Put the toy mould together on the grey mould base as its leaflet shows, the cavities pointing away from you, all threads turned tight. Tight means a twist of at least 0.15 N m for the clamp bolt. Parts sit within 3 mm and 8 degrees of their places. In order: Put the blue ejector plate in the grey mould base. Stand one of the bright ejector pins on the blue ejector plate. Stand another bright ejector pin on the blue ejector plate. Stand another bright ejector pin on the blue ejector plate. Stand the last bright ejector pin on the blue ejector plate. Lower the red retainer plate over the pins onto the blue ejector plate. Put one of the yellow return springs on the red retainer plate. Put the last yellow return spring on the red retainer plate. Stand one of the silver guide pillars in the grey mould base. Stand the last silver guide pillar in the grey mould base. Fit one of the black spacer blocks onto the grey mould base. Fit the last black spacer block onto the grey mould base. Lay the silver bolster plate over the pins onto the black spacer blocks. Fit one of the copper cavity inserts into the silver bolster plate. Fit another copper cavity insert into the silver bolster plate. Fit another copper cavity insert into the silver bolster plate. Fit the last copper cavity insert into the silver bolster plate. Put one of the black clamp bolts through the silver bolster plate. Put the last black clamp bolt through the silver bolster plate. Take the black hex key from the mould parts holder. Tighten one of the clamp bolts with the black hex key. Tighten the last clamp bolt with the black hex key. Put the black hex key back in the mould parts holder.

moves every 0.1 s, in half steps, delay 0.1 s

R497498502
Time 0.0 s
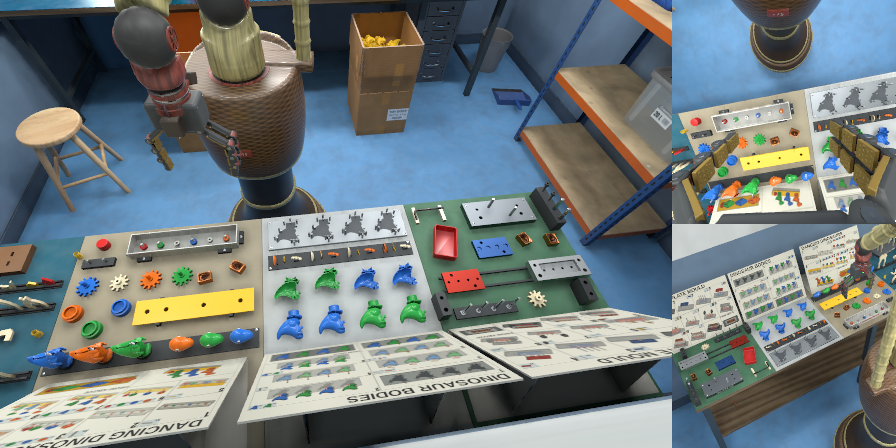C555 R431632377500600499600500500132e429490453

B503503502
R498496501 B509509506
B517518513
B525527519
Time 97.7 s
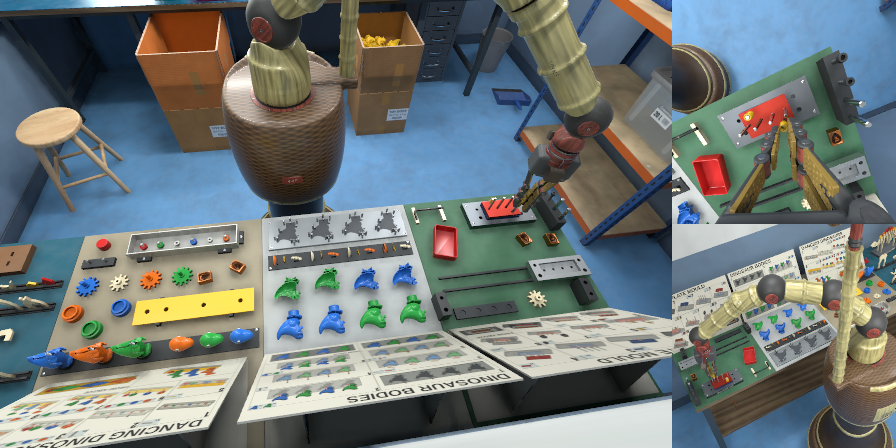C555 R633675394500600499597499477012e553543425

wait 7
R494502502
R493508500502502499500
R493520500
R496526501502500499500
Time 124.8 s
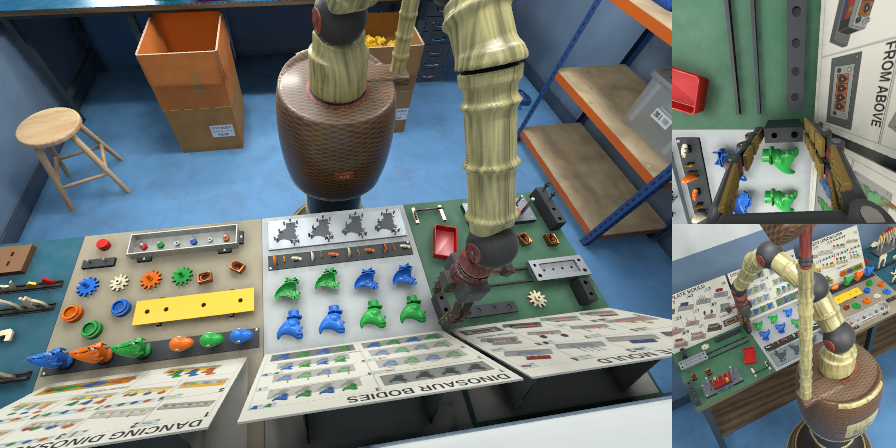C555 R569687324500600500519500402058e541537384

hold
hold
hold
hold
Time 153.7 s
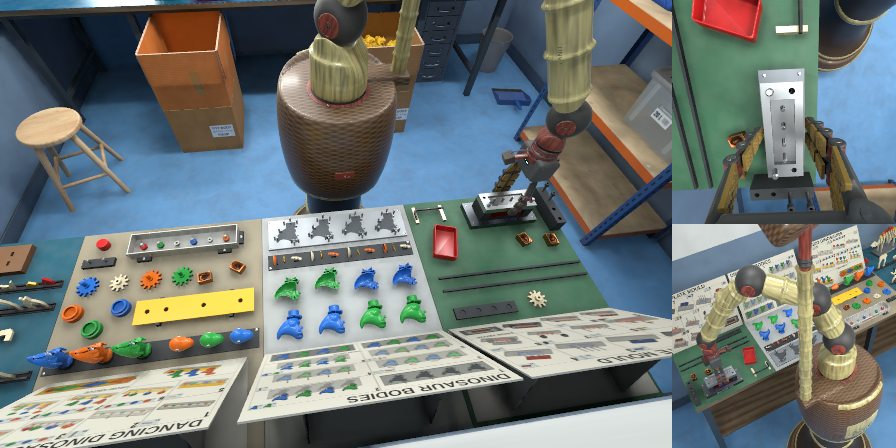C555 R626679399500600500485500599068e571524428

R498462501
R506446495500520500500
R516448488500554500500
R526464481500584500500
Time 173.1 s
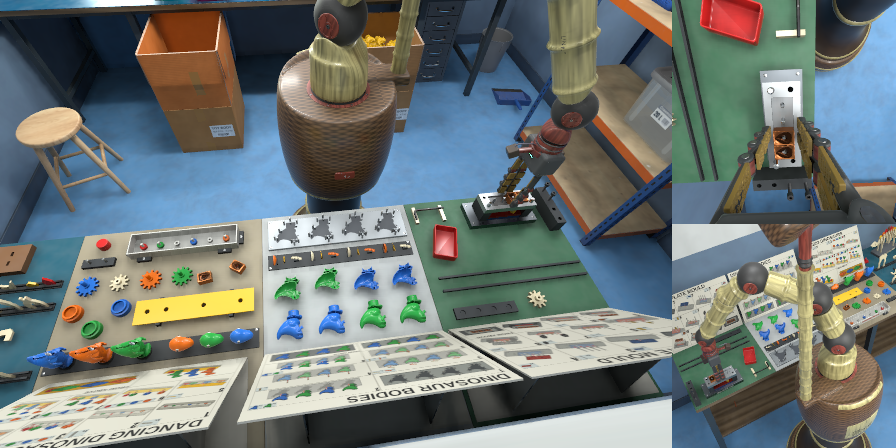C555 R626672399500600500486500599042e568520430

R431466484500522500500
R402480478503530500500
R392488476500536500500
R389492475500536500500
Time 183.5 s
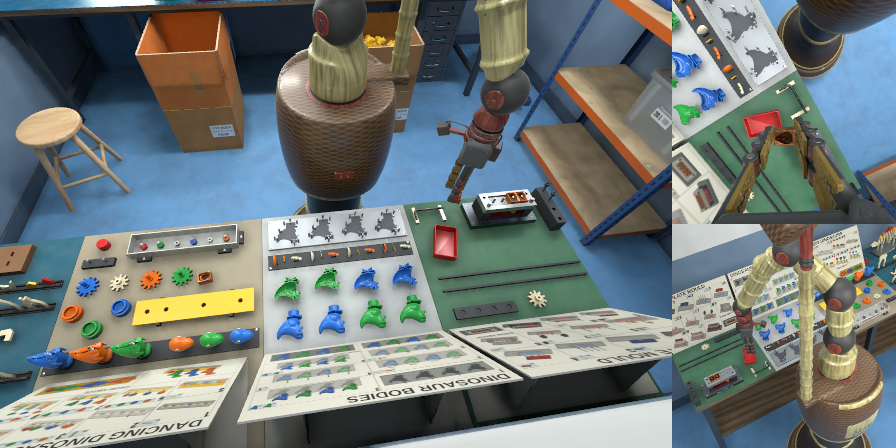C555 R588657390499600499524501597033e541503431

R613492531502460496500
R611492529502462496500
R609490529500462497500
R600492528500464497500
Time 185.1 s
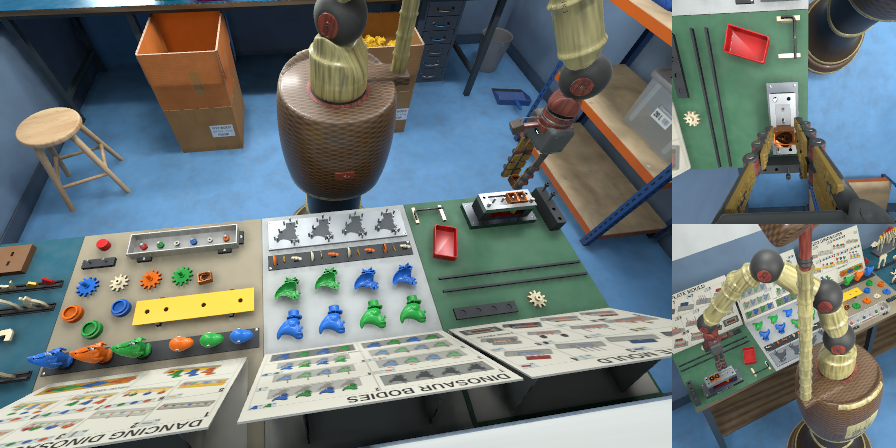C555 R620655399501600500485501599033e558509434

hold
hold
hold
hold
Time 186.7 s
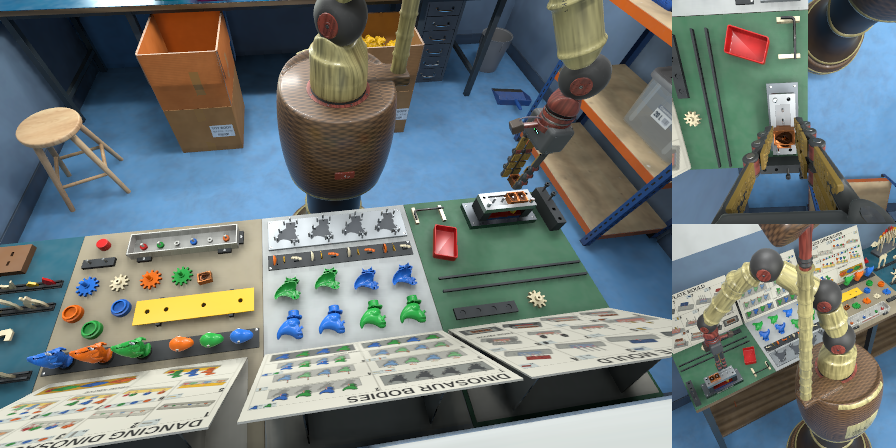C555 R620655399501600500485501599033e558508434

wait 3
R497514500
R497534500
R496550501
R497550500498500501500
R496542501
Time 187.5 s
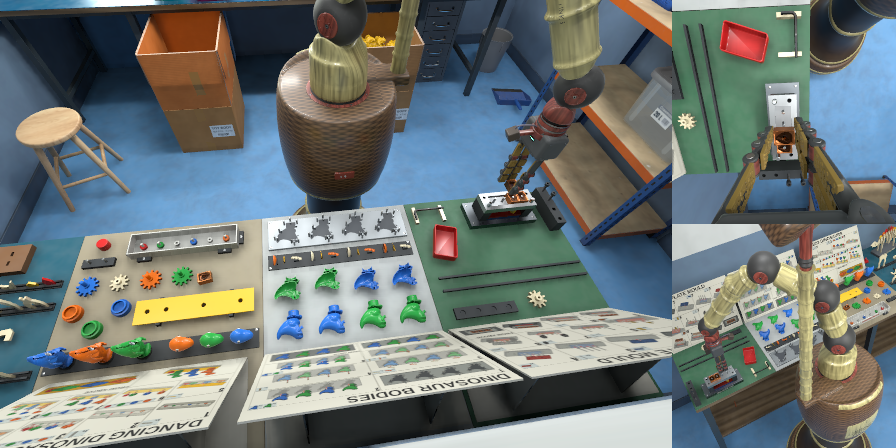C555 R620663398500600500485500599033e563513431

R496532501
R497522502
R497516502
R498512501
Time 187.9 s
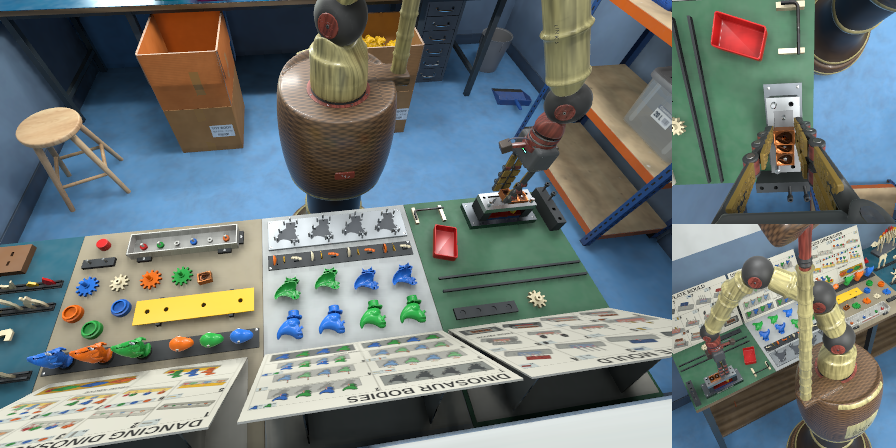C555 R620670398500600499485501599033e566517430

R498510501
R498510501
R498510501
hold
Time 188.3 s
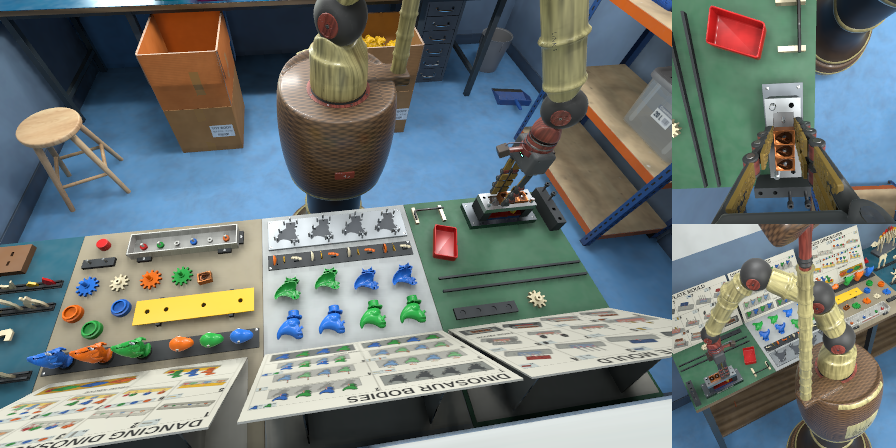C555 R620674398500600499485501599033e567519429

R497500502
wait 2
R497500502500500500510
R497500502500500500509
hold
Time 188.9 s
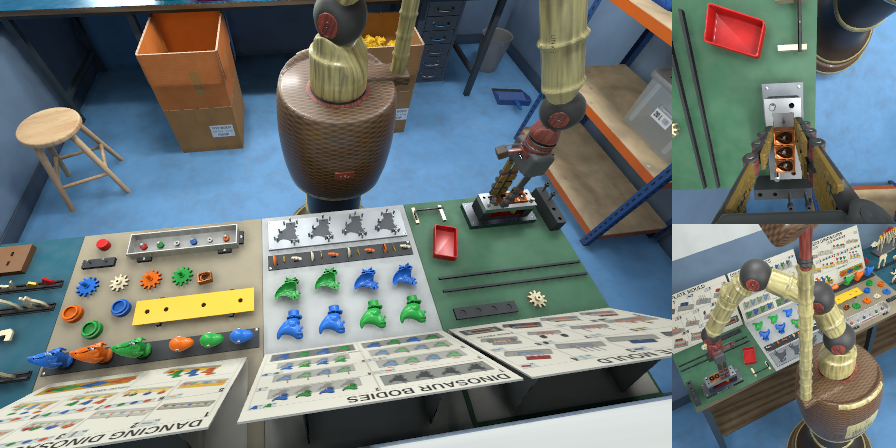C555 R620674398500600499485501599033e567519429

hold
hold
hold
R494488502500502500500
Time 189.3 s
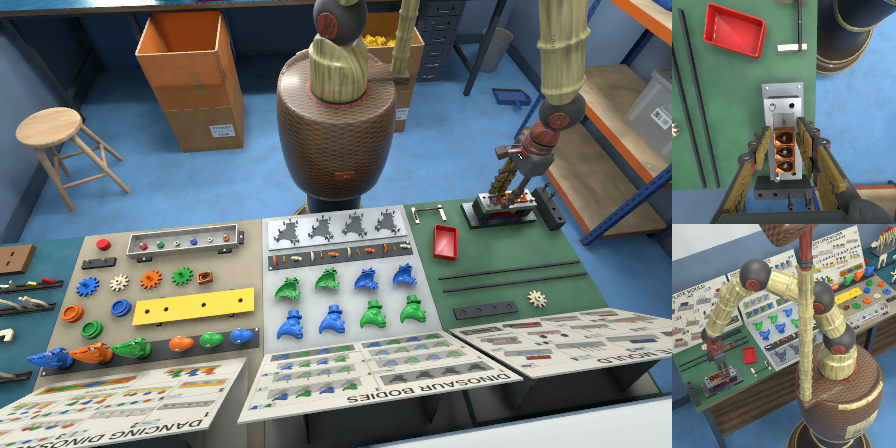C555 R620674398500600499485501599042e567519429

R490470500500504500500
R467460492500520500500
R431468481500544500500
R401482474500562500500
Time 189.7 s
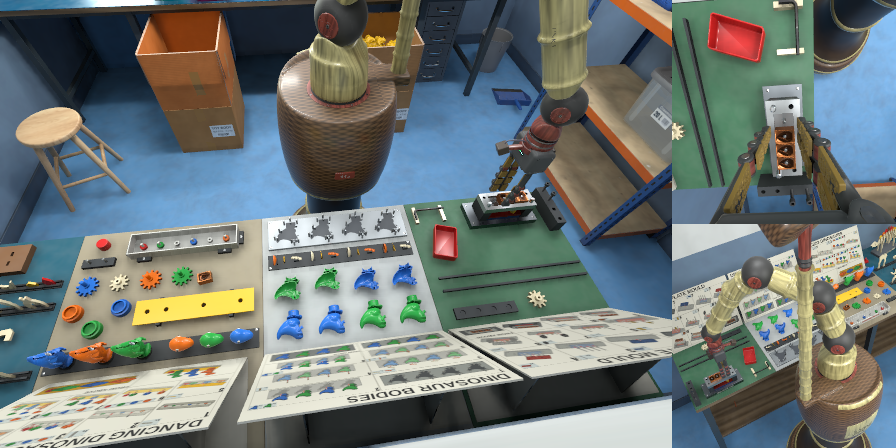C555 R616669397500600499495501600042e561514429

R392488468498568501500
R390492470500570503500
R390496470500572503500
R390496470498572501500
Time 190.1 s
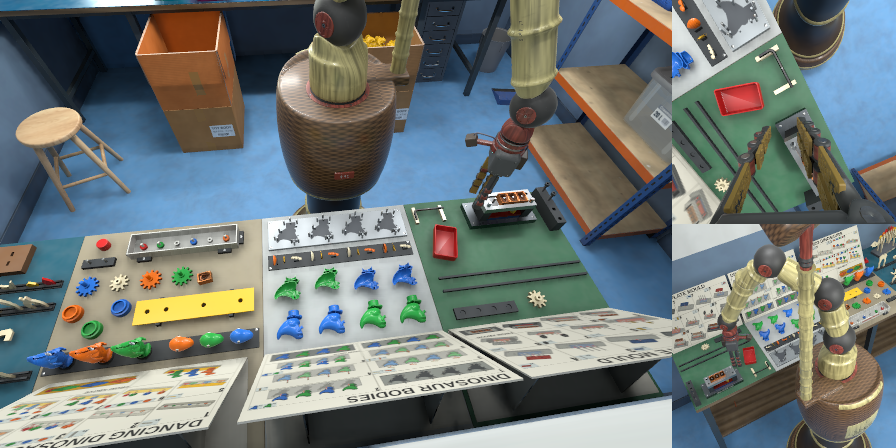C555 R594668390500600500542500591042e549509425

R390496470498570501500
R389498471500570503500
R390498470500572503500
R390500470500572503500
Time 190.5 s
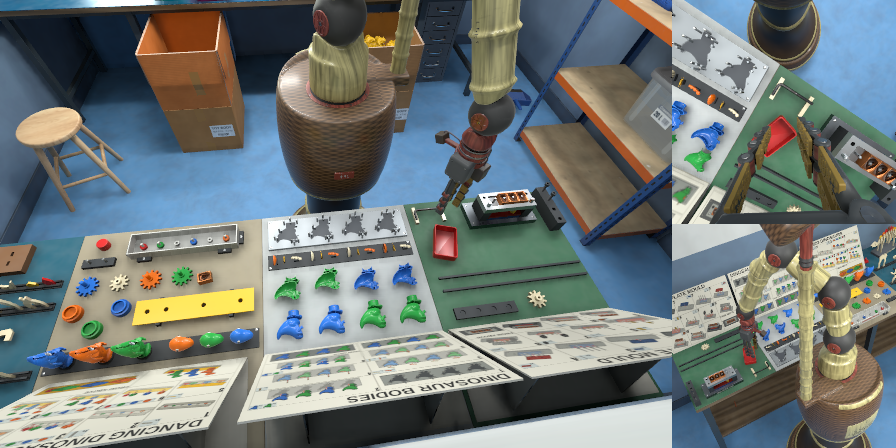C555 R571668384500600500581500559042e537506422

R390500470498572501500
R389500471500572503500
R390498470500570503500e450496470
R390500470500570503500
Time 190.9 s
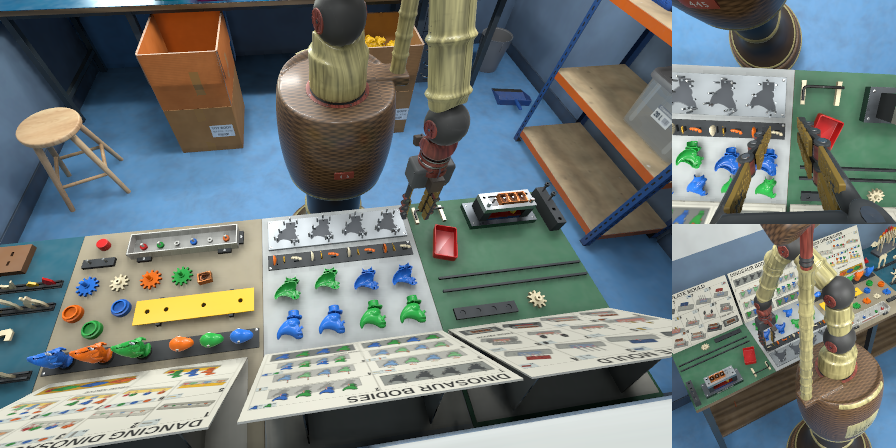C555 R549668377500600501599500511042e526505417

R391500467500572503500
R390504470500572503506
R390502470498570504500
R390500470498570504500
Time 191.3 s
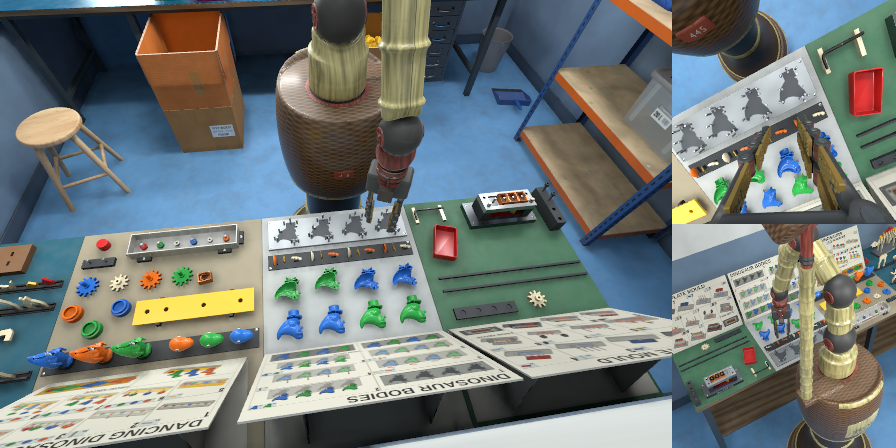C555 R527669370501600501592500461042e514505412

R389500468500572503500
R389502468500572503500
R389502468500570503500
R389502468500570503500
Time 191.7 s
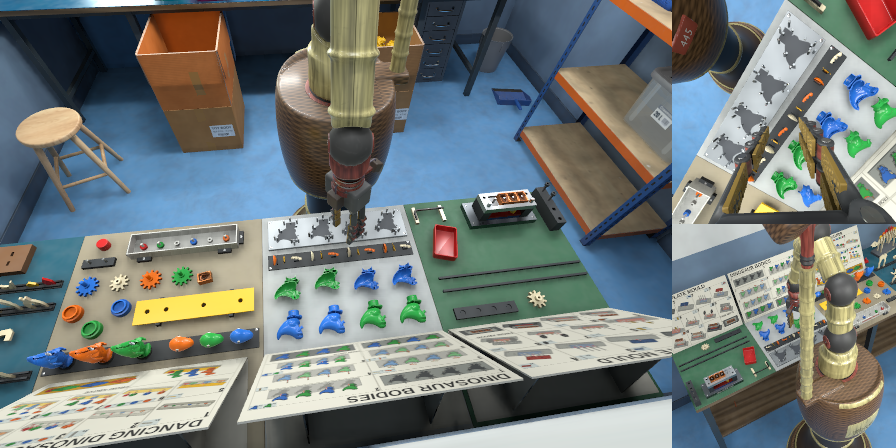C555 R501670363501600501557500418048e501507409

R391502467500572503500
R392502468500572503500
R391502467500570503500
R391504467500570503500
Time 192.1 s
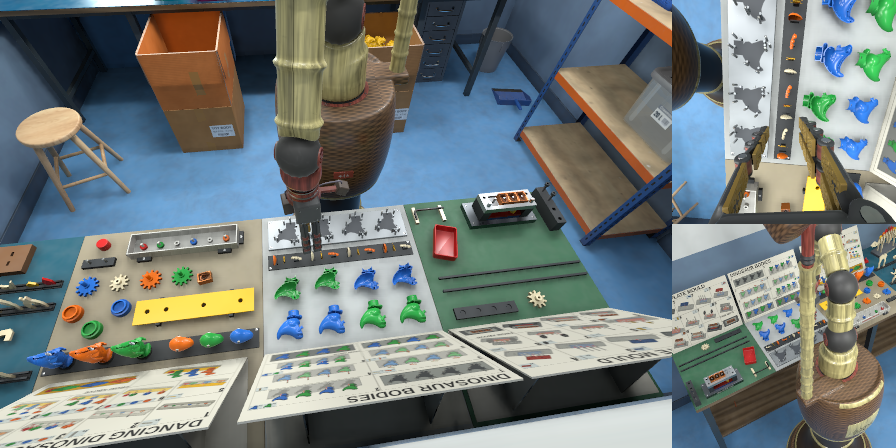C555 R481670357502600501515500401048e488510405

R389504468501572504500
R391504467501572504500
R391504467500570503500
R391506467500570503500
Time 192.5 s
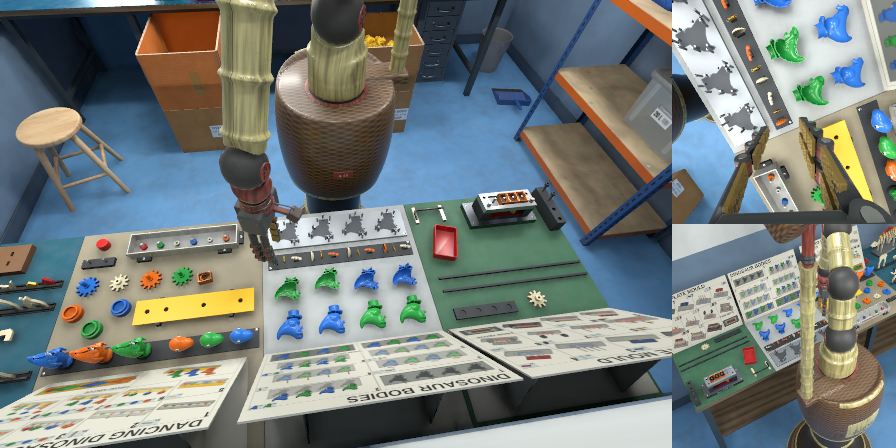C555 R459672350501600501465501406048e476515401

R392508468500570503500
R393510467501570504500
R393512467501570504500
R399520468500568503500
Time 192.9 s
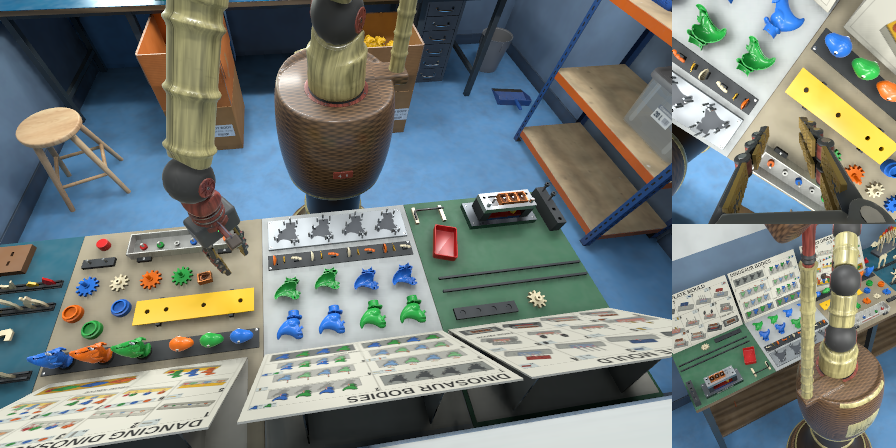C555 R436674344501600501424502435048e464522398

R410530472498560504500
R436538481498544504500
R468538491
R494530499
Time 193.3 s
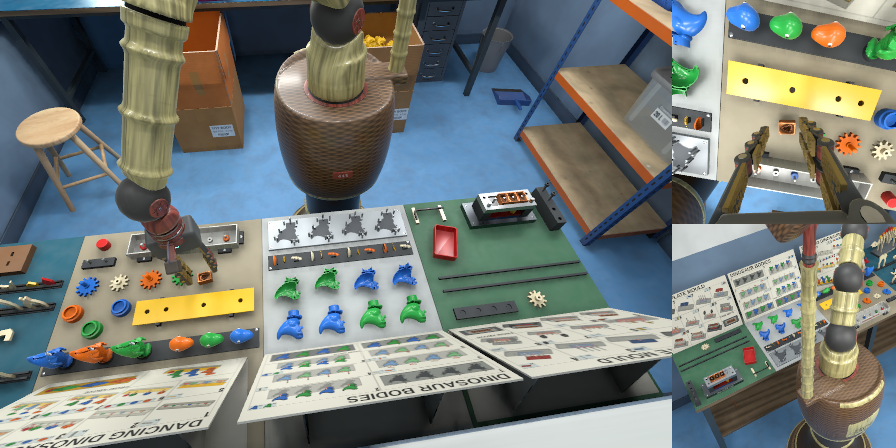C555 R419681338501600500405501468048e455531394

R504514502500500503500
hold
hold
hold
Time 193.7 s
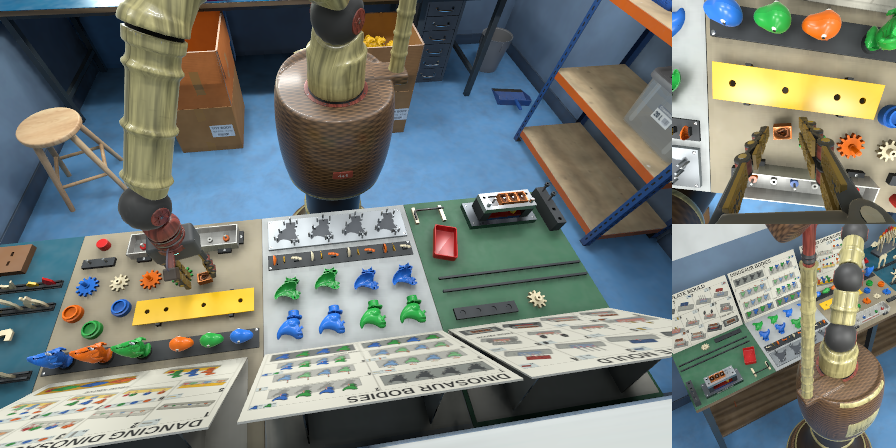C555 R419684338500600500405500468048e455533393

hold
hold
R506496501
hold
hold
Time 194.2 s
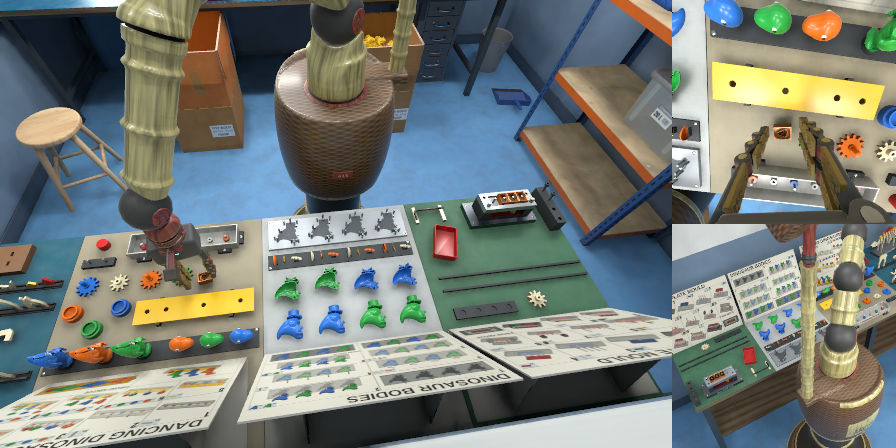C555 R420684338500600500405500468048e455533393

hold
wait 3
R500512507
R501528512
R502534513499502498500
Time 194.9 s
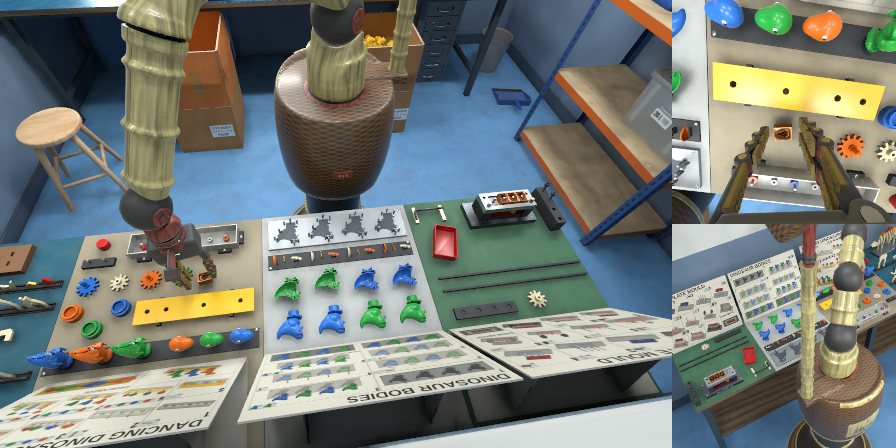C555 R420686339500600500405500468048e454534392

R502524506
R502512503
hold
hold
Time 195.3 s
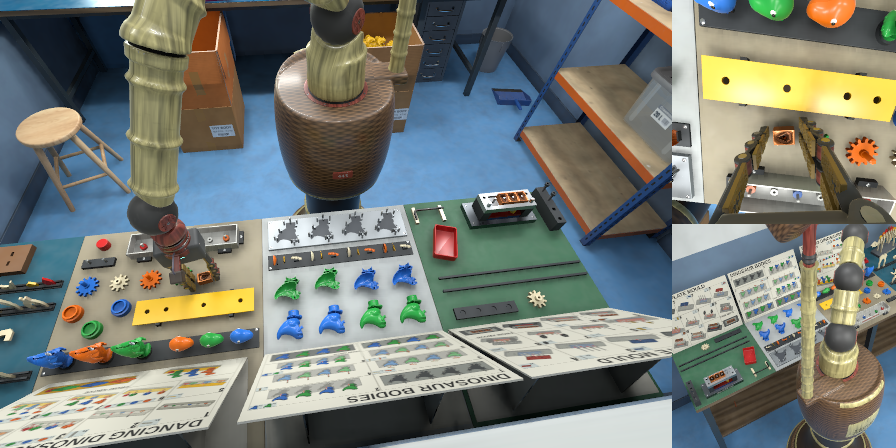C555 R420691339501600500405500469048e453537391

R502496503500500500474
hold
hold
hold
hold
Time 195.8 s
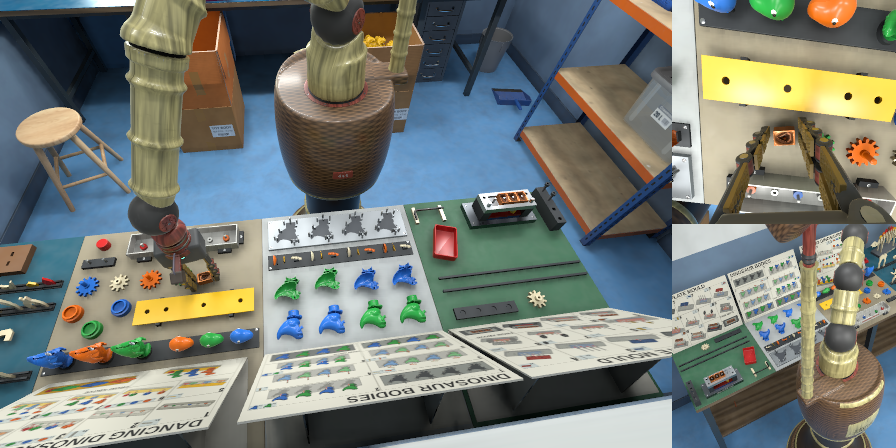C555 R420691340501600500405501469039e453537391

hold
hold
hold
hold
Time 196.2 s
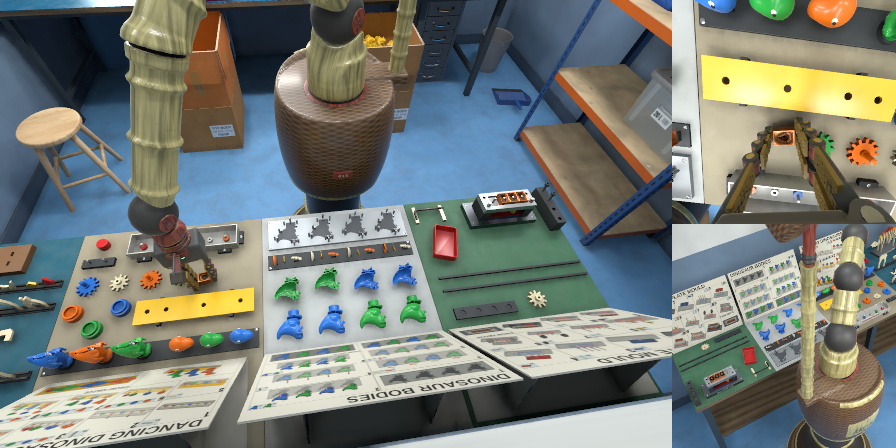C555 R420691340501600500405501469034e453537391

hold
hold
hold
R501472502
R505446504500496500500
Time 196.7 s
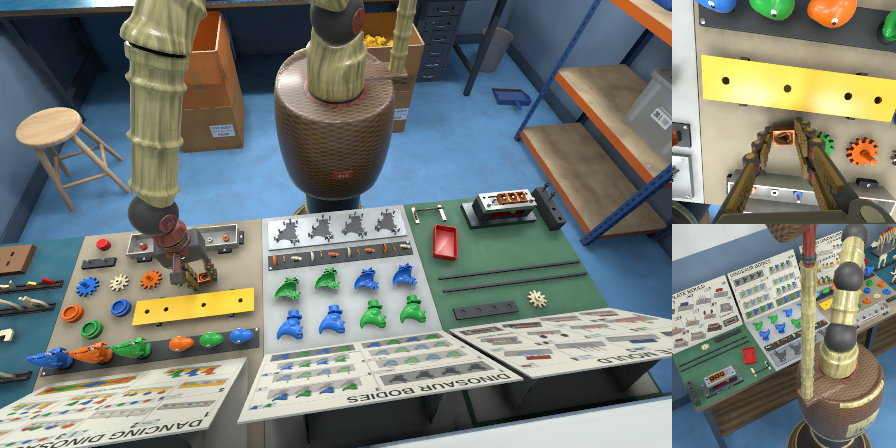C555 R420689340501600500405500469033e453536392

R526424508498482501500
R554422519500464500500
R582436526500446500500
R600452530502434499500
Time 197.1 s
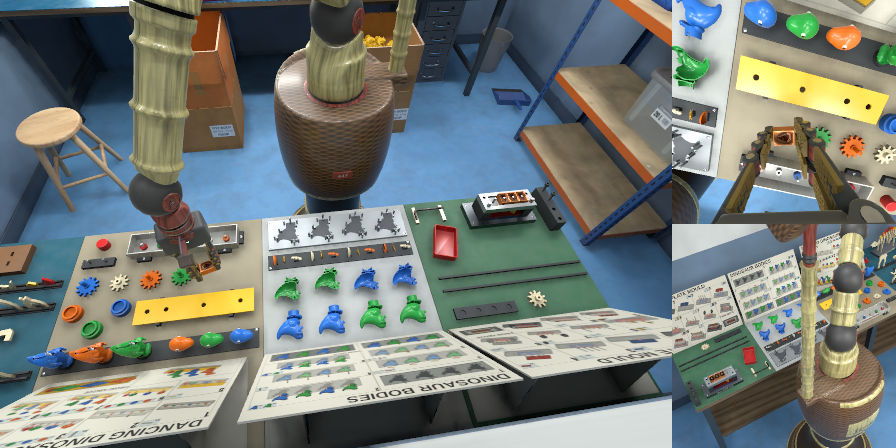C555 R430676343500600499415499448033e462523398

R609468533502428499500
R608472532502426499500
R611476535502426499500
R611478535500426497500
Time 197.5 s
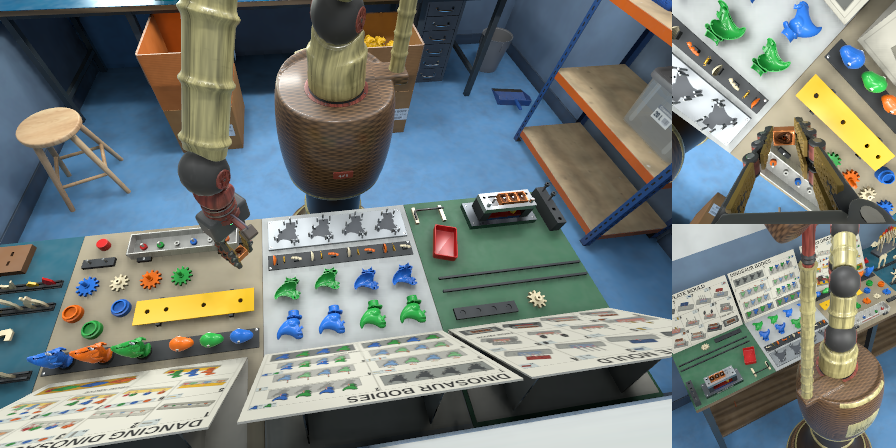C555 R452671349499600500452499412033e475514403

R612480536500424497500
R613482535500424497500
R612482534502424499500
R613484535502424499500
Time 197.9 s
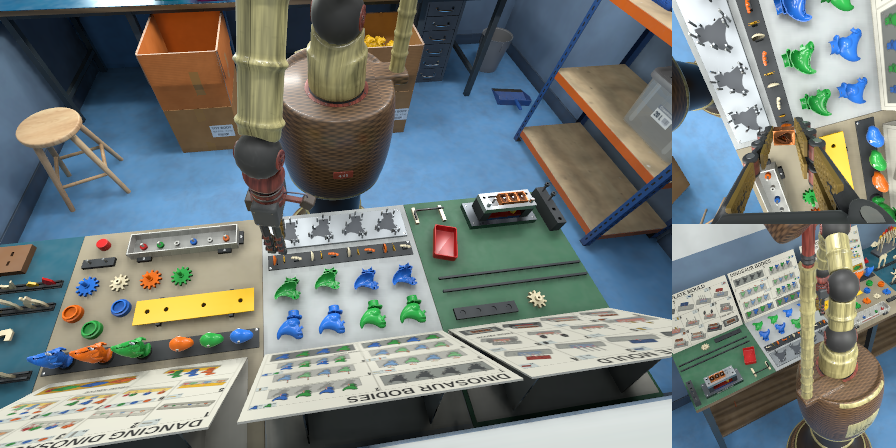C555 R475667356499600500504500400033e488508408

R612484534500424497500
R612484534500426497500
R611486535500426497500
R611488535500424497500
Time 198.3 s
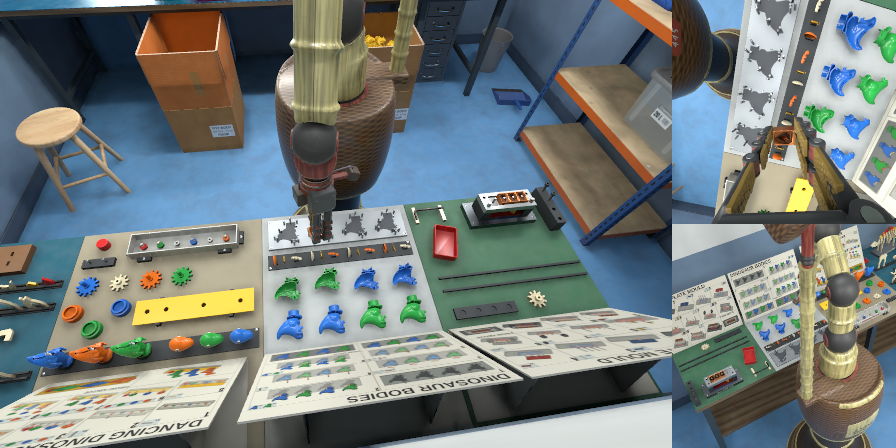C555 R498665363499600500554500416033e500504413

R612488534500424497500
R612488534500424497500
R612488534500424497500
R611488535503424498500
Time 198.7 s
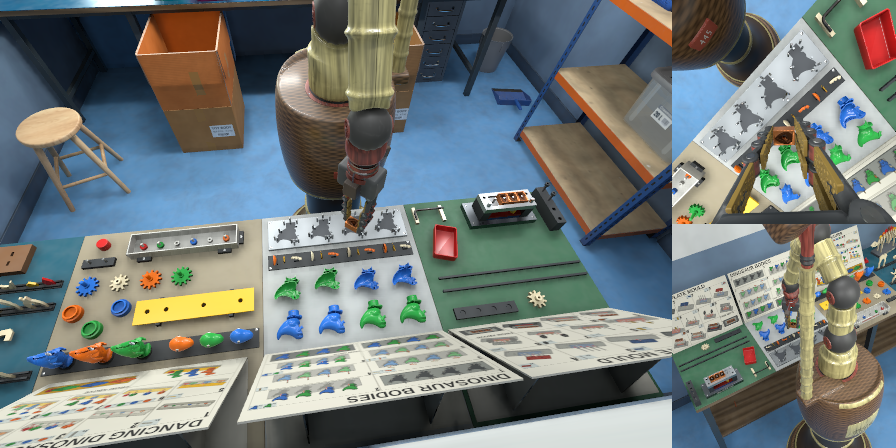C555 R521663370498600499590501456033e512501418

R609488533503424498500
R611488532500424497500
R611488532499424496500
R611486532500426497500
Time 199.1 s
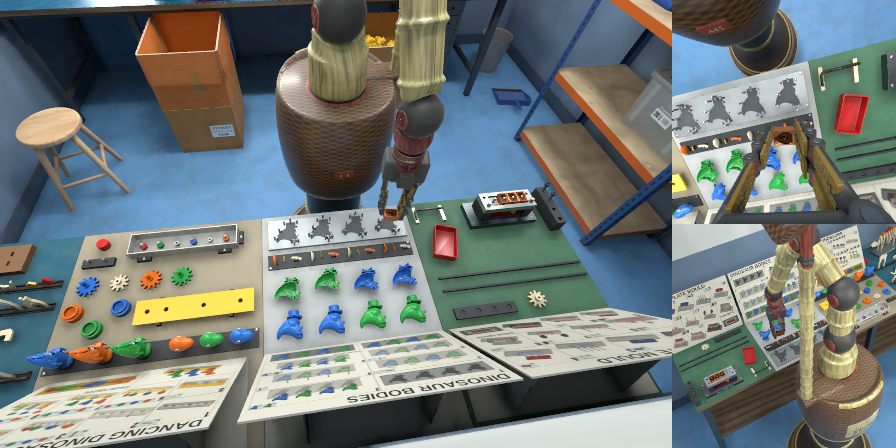C555 R544661377498600499600502509033e523501423

R611486532502426496500
R611486532502424496500
R611488532502424496500
R611488532502424499500
